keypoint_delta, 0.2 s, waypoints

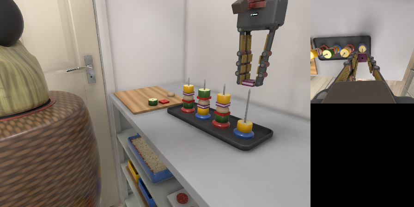R 254 100 469, 1 100 0, 54 0 -84, 30. Camera 279, -1 33 94, 100 3 0

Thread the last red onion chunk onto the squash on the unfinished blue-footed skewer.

R501512500501500496496500504
